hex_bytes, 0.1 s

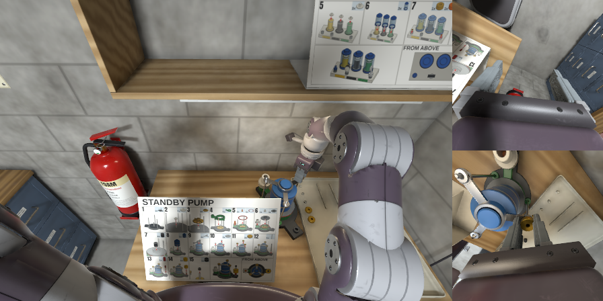R 276 581 467, 0 100 1, 67 -1 74, 24. L -383 591 118, 1 100 0, -96 1 -28, 94. Base. Camera 769, 0 69 72, 100 0 0

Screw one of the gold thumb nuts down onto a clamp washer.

800800800804807AA5FF0800800800800800800000800800800
